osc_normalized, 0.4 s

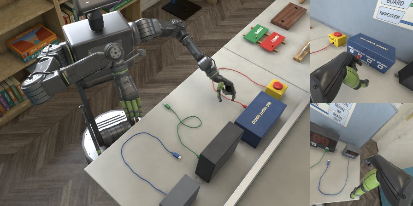R 426 -10 389, 0 0 -100, 100 0 0, 96, tips 15 -12 123, 21 106 124, 4 106 125, -13 107 122, -28 104 102. L 404 532 91, 69 -28 -67, -37 -93 0, 33, tips 15 -13 125, 15 -80 125, 6 -43 74, -10 -40 66, -22 -40 59. Base. Camera 1073 -243 1279, -54 28 -79, 45 89 0

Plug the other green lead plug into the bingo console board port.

[0.000, 0.000, 0.000, 0.000, 0.000, 0.000, -1.00, 0.000, 0.000, 0.000, 0.000, 0.000, 0.000, 0.000, 0.000, 0.000, 0.000, 0.000, 0.000, 0.000, 0.000, 0.000, -0.085, -0.158, -0.007, 0.013, 0.008, -0.379, 0.30, 0.000, 0.000, 0.000, 0.000, 0.000, 0.000, 0.000, 0.000, 0.000, 0.000, 0.000, 0.000, 0.000, 0.000, 0.000, 0.000, 0.000, 0.000]
